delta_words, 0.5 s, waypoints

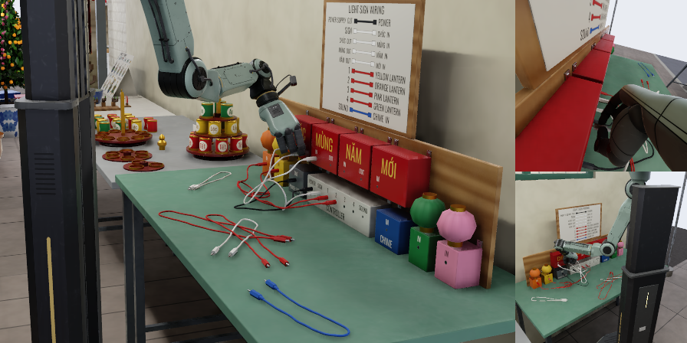R 122 414 1934, 34 93 17, 24 9 -97, 0, tips 19 45 128, 25 68 132, 8 54 75, -13 51 68. Base. Camera 546, 0 23 97, 100 -2 0

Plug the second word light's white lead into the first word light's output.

R left 4 down 1 near 2 tipaway 0t509521488i504479486m500500500r500500500 B500500500
